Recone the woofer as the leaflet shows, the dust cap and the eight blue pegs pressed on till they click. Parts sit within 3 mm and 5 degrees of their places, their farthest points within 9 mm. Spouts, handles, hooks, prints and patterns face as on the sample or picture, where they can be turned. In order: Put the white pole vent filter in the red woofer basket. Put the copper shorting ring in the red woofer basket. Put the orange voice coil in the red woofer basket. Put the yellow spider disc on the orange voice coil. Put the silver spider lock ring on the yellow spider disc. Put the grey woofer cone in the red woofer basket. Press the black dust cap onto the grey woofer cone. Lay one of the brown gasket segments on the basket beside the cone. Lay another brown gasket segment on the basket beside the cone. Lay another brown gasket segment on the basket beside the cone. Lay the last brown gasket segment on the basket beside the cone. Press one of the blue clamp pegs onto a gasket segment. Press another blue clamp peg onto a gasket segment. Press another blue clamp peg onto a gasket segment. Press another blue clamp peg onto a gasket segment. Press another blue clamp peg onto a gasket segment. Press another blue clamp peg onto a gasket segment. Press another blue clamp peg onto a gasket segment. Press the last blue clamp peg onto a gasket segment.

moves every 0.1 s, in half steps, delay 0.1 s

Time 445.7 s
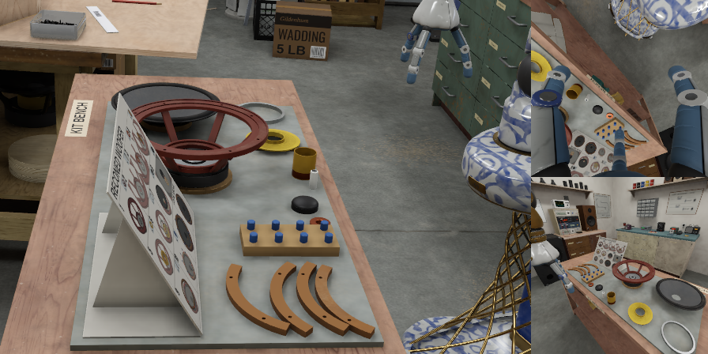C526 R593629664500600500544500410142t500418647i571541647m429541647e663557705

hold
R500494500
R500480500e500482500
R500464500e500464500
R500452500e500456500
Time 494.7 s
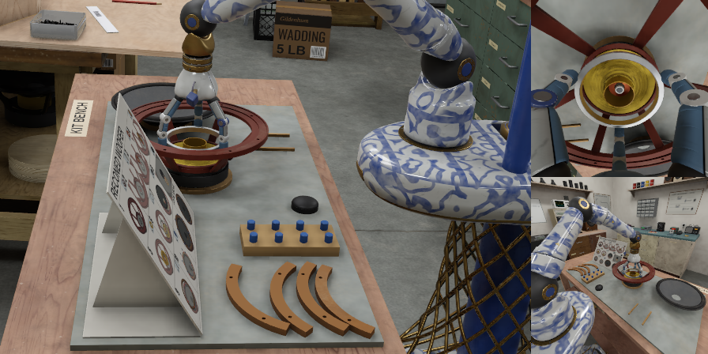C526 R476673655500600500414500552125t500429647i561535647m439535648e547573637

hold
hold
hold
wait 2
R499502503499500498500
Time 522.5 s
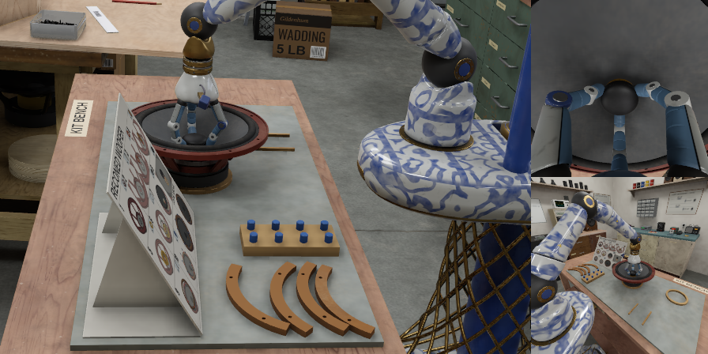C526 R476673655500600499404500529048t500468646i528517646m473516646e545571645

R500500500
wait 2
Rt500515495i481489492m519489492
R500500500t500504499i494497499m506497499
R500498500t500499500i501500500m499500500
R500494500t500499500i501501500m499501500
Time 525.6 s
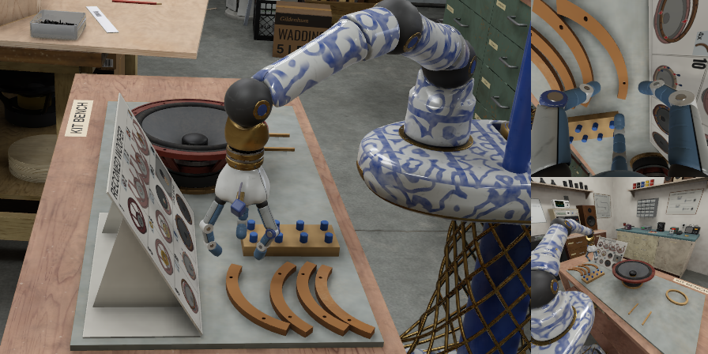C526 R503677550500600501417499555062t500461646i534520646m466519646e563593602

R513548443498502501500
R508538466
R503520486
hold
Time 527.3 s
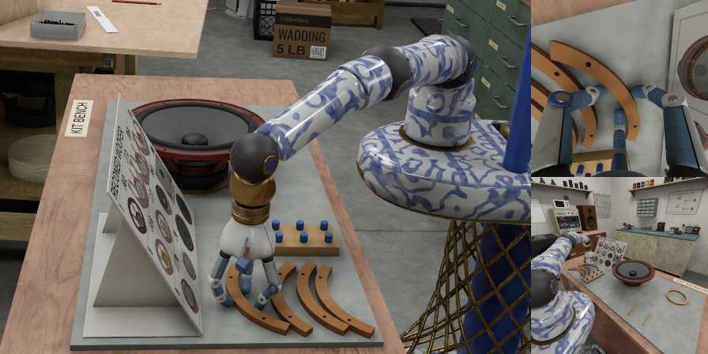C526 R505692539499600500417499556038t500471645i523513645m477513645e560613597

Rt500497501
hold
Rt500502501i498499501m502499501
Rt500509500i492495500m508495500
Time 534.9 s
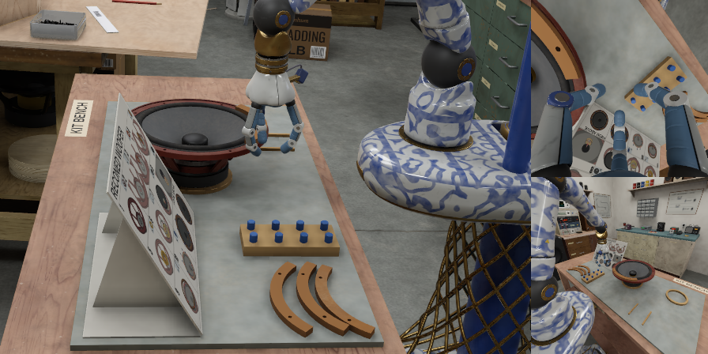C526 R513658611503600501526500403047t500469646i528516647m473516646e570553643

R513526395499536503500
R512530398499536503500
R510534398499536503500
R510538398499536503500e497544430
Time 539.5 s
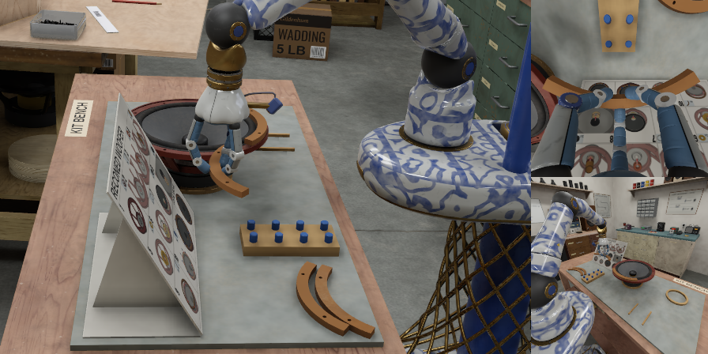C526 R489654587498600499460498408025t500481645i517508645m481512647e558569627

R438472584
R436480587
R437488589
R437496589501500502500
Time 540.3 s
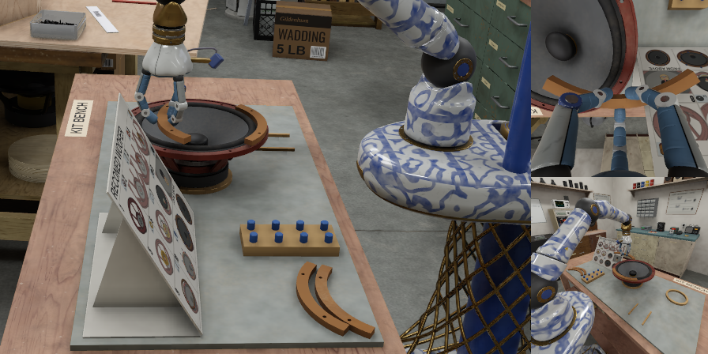C526 R460650628498600499460499408025t500481645i517508645m481512647e540577645

R437514589
R438518584
R444520579
R459522558
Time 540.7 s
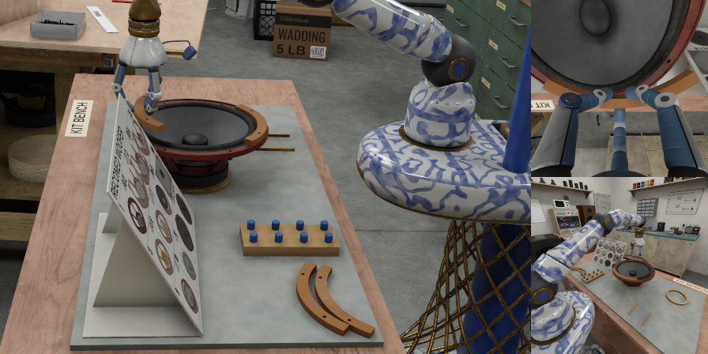C526 R447653646499600499460499408025t500481645i517508645m481512647e529591655

R474522537
R487514516
R496504506501500502500
hold
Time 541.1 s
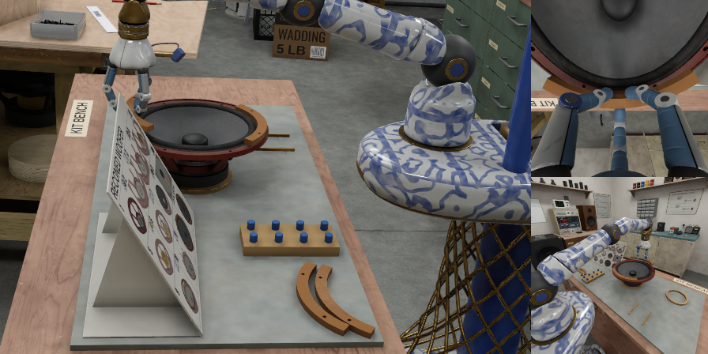C526 R443656651498600500460499408025t500481645i517508645m481512647e525598658

hold
R497504499500506504500
R498508501500512506500
R500512500
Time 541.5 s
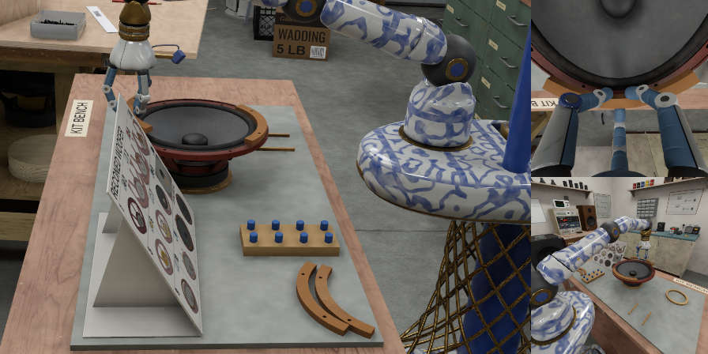C526 R443657651496600500457498410025t500481645i517508645m481512647e526596657

R500518500501502502500
R498518501
R501512502
hold
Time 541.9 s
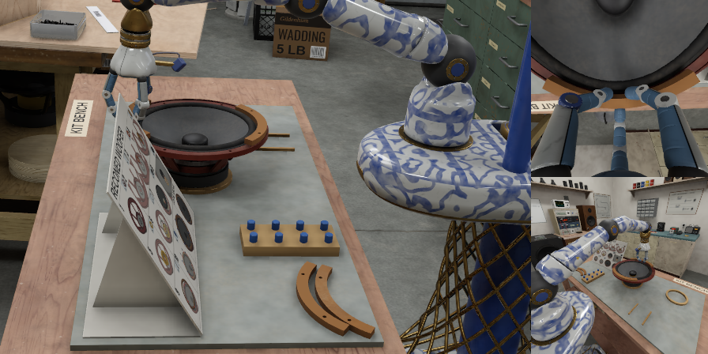C526 R443660651495600500455498411025t500481645i517508645m481512647e527594657

R500502500
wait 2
Rt500502499i496500499m506495497
R500500500t500497500i501503500m501498498
Rt500491501i506506501m495502499
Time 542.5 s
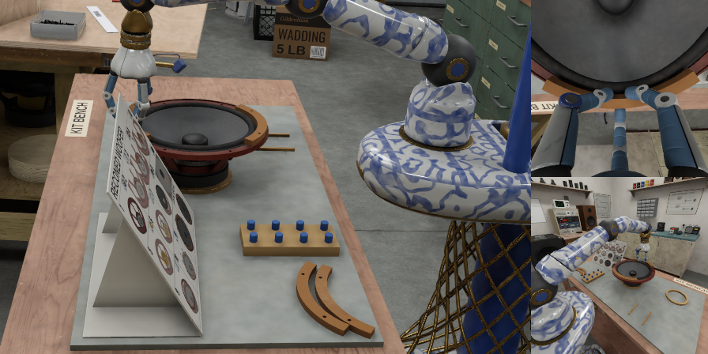C526 R443661651494600500455498410024t500481645i517508645m481512647e527594657

R500498500t500490502i508507502m494503500
R500496500t500489502i508507502m494503501
R500494500t500492502m496502501
R501482497i504502500
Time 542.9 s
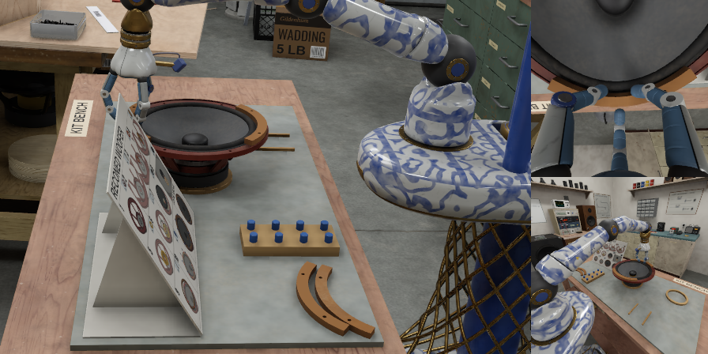C526 R443660651495600500455498410042t500471647i525515647m475515647e527594657

R507470491t500501500i501500500
R529470464500502500500e525456472
R548480439500504500500i499499500
R560488421500506500500
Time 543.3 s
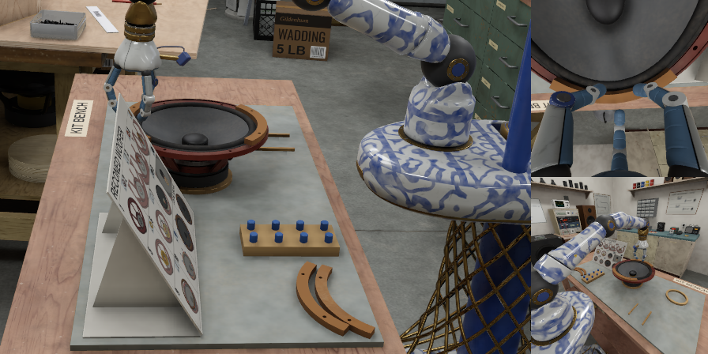C526 R447655646494600500455498411045t500470647i527515647m474515647e530589654

R565496417499510498500
R567502416499518498500
R567506416499522498500
R567508416499524498500
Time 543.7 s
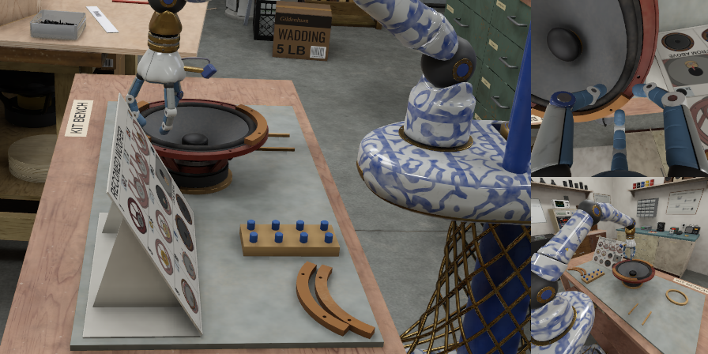C526 R463655626495600500444497417044t500470647i526515647m474515647e543574642

R567508416498524496500
R566508414498524496500
R565512417499524498500
R565516417499524498500
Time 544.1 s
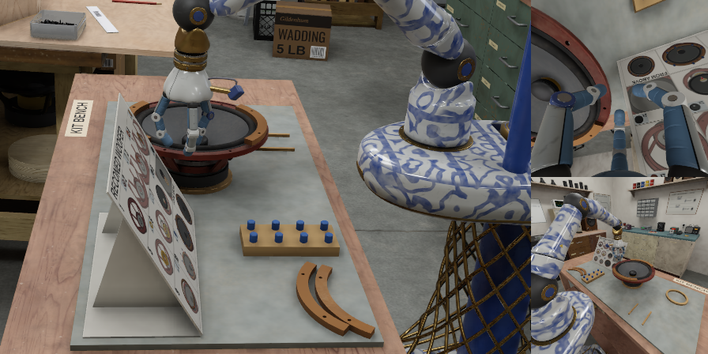C526 R475657610496600500431497427044t500470647i526515647m474515647e550571636

R563518417499524498500
R563520417499524498500e535502455
R563524417499524498500e533506454
R564528419499526498500e530508457
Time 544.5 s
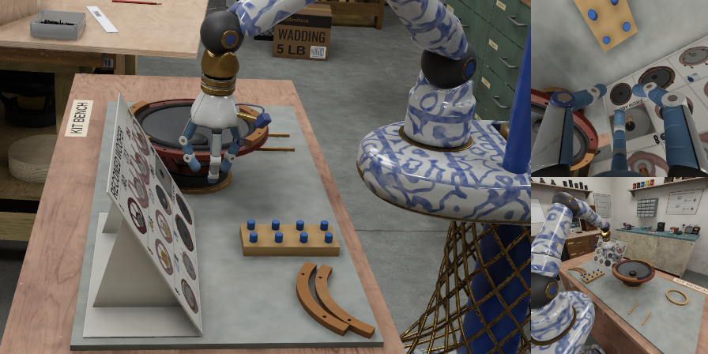C526 R489661592497600501419498441044t500470647i526515647m474515647e558569627

R562532420497526499500e528512458
R562534420497524499500
R562534420499524498500
R562536420499524498500
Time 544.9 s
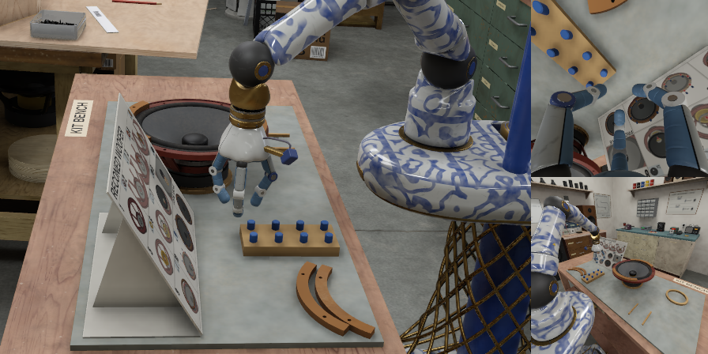C526 R503668574498600500410498458044t500470647i526515647m474515647e564572617

R562536420499524498500
R561538423499520498500
R561538423497516499500
R558540426497510499500
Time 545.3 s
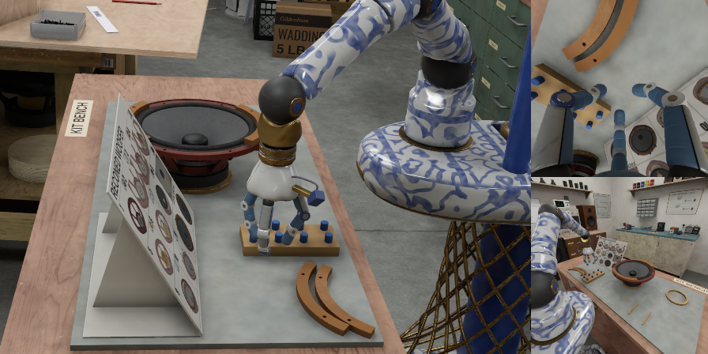C526 R518678555499600500403499474044t500470647i526515647m474515647e571580606

R552540433500506500500
R539538449
R525532470
R512518486497500499500
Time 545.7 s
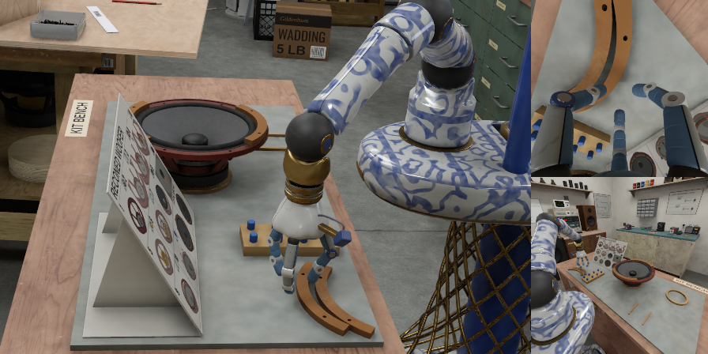C526 R526685544499600501403500477044t500470647i526515647m474515647e574587600

hold
hold
hold
hold
hold
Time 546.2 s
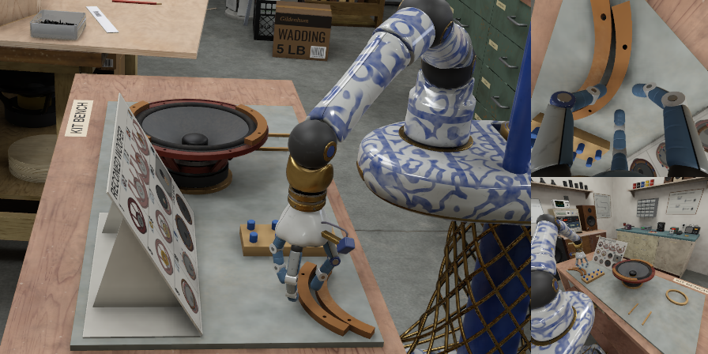C526 R527687543500600500403500477044t500470647i526515647m474515647e574588599

R499498503
hold
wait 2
R500510500
R501520502
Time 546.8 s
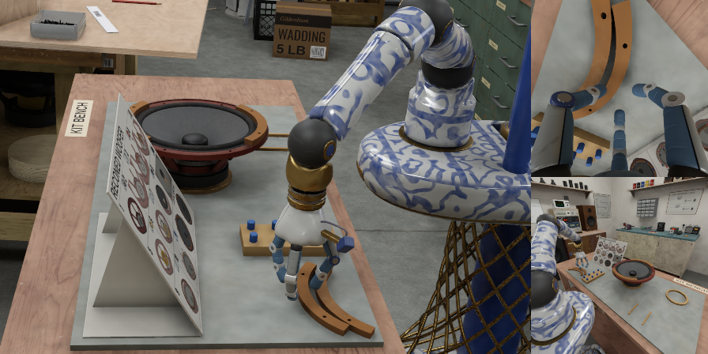C526 R527686543500600500403500477044t500470647i526515647m474515647e574588599

R500518500
R497508499
R490502498
R486502497
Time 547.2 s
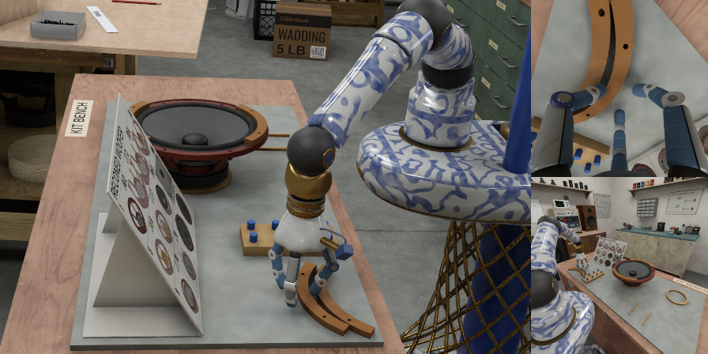C526 R527690543500600500403500477044t500470647i526515647m474515647e574590598

R483500496
R483500496
R488500498
R496500500
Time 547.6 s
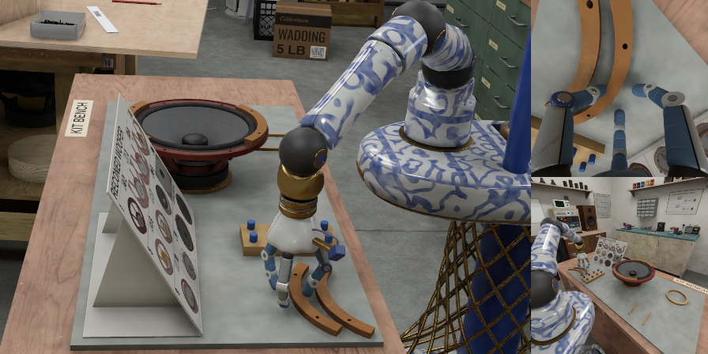C526 R524690542500600500403500477044t500470647i526515647m474515647e571592598

hold
hold
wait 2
R509508501500498500500
R517514504500496500500t500500499
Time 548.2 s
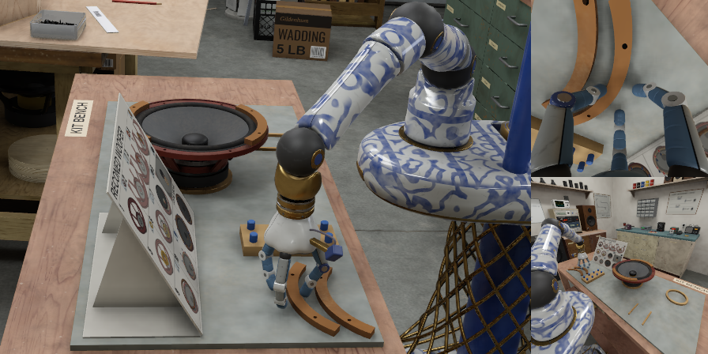C526 R523690542500600500403500477044t500470647i526515647m474515647e571593598

R514510503
hold
Rt500500501m500499500
Rt500500501
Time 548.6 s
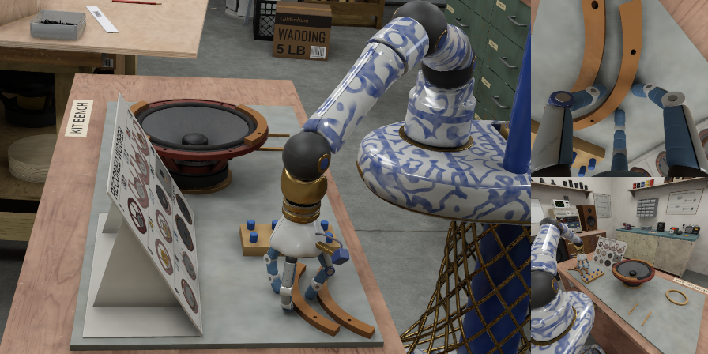C526 R525692543500600500403500475044t500470646i526515647m474516647e572592598

Rt500501501i498499500m503498500
Rt500507500i493496500m507495500
Rt500509500m507495500
Rt500505498i495497498m505497498
Rt500508497i491495496m509495496
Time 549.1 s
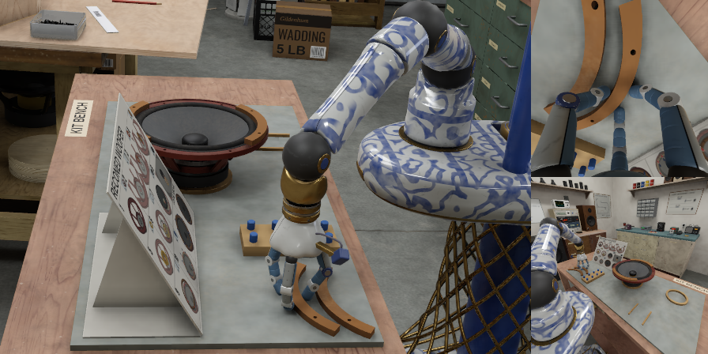C526 R525692543500600500403500475031t500477647i520512647m479512647e572592598

Rt500507497i491495496m509495496
R500496500i493496498m507496498
R498484501
R497470503i496496499m504496499
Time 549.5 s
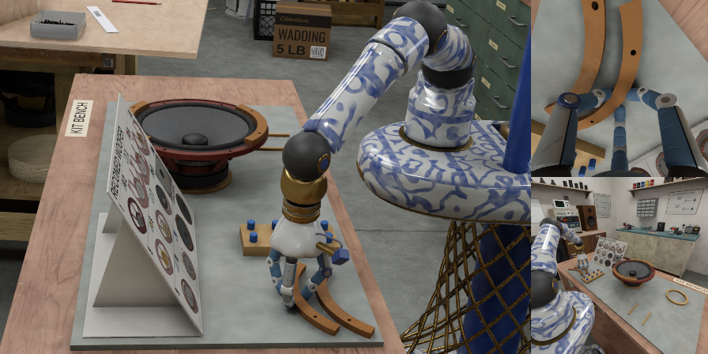C526 R526691542500600500403500475023t500479646i516510645m484510645e572592598

R489456520500498500500
R477444540500494500500m503496498
R465440556500482500500e497448536
R458440567500468500500
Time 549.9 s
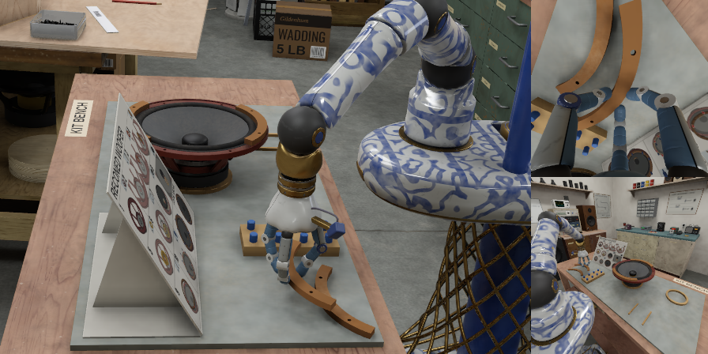C526 R522681548500600499404499472023t500479646i516510646m484510645e572585602

R456444572500456500500
R455448575502450499500
R455452575502448499500
R455454575500446500500i497495498m503496498
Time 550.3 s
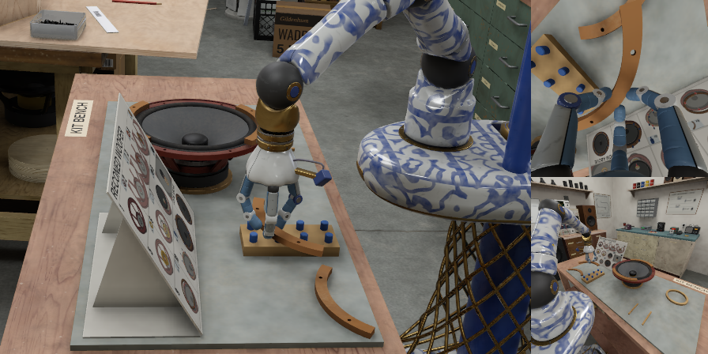C526 R512670564500600499419499442023t500479646i516510646m484510645e569574612

R456458577500446500500
R454462577503446501500
R452466578503446501500
R451470581500446500500
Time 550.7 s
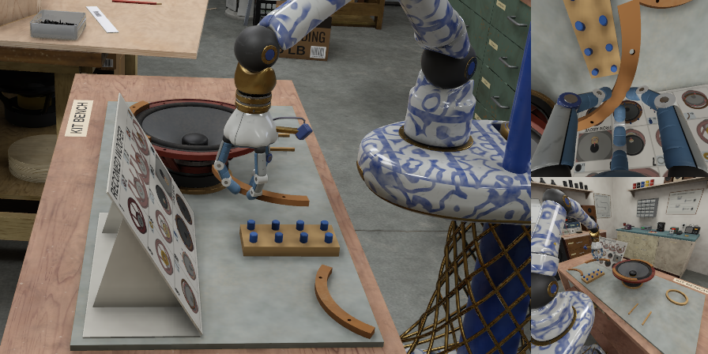C526 R503661580499600499448499414023t500479646i516509645m484510645e564567623

R450474583500446500500
R450478583502448499500m502495499
R450484583502450499500
R448488584500452500500
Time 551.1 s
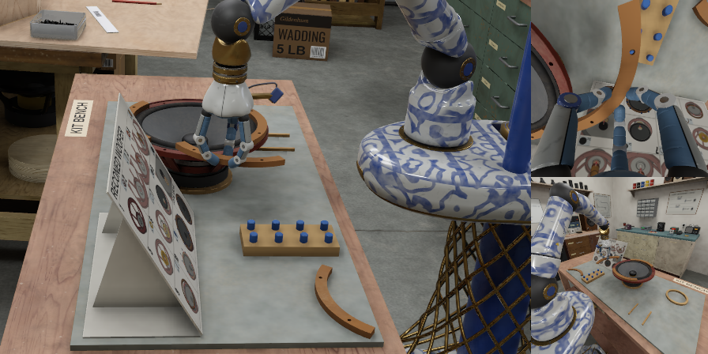C526 R492656599499600500485500401023t500479646i516509645m484509645e559564634

R450492583500462500500e477502533
R454498577500476500500
R465506558
R477512538
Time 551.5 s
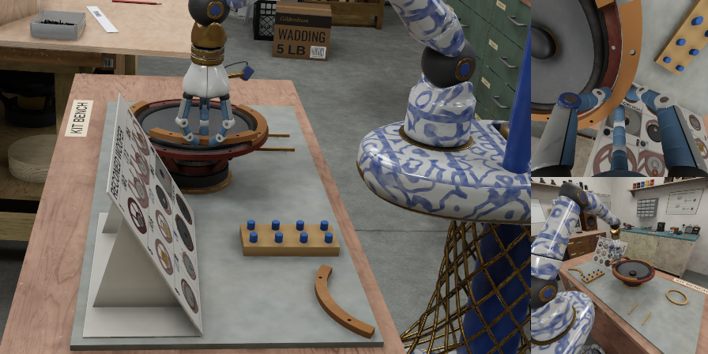C526 R481655617500600499510499400023t500479646i516509645m483509646e552565643

R490510517501500502500
hold
hold
hold
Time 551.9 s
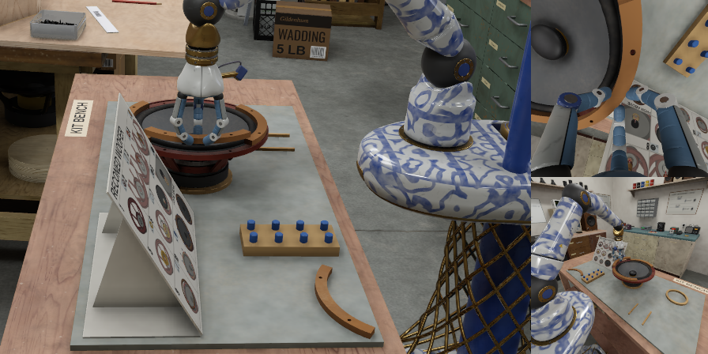C526 R479656619499600499510499400023t500479646i516509645m483509646e552565644

R499510498504500498500
R499518498504498500500
R499518498
R500514500502500499500
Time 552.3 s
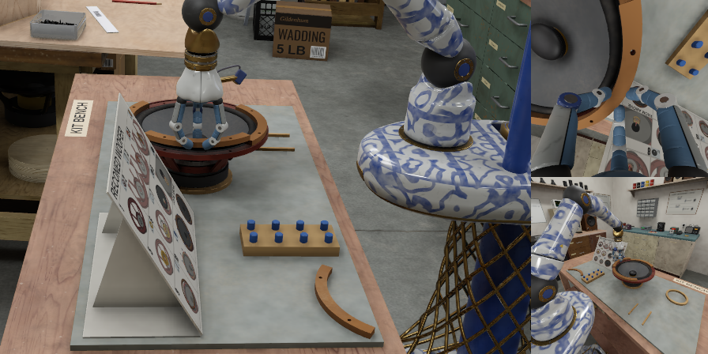C526 R479659619499600501511502401023t500479646i516509645m483509646e551566643

R500512500i498495498m502496499
R500512500500500500500
hold
hold
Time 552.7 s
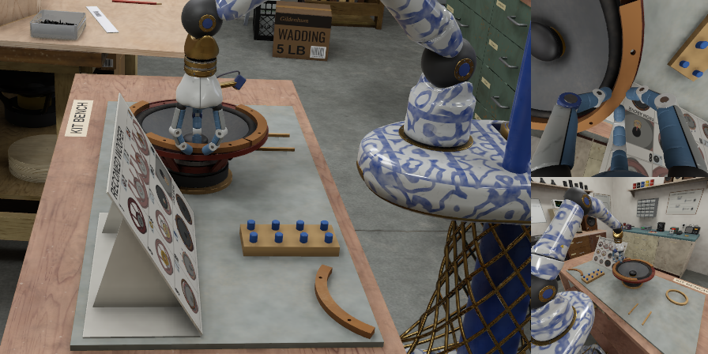C526 R479661619499600502511502401023t500479646i517509646m483509646e550567642

hold
hold
Rt500503499i499497499m501498499
Rt500499500i499500500m501500500
R500500500i501500500m499500500
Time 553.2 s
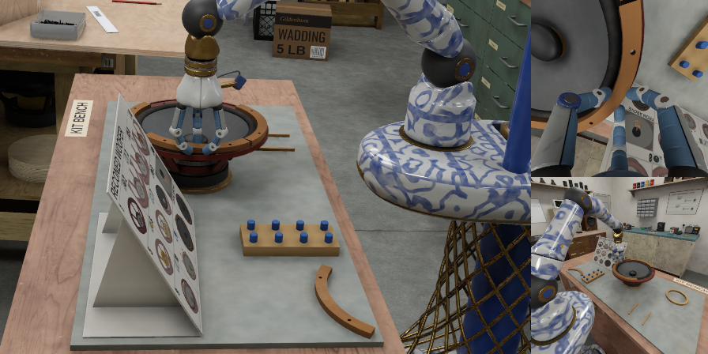C526 R479661619499600502511502401024t500479646i517510646m483510646e550567642

R500498500t500498500i502501500m498501500
Rt500497500i503501500m497501500
R502494499t500497500i503501500m497501500
R506480493t500490500i508504500m491504500
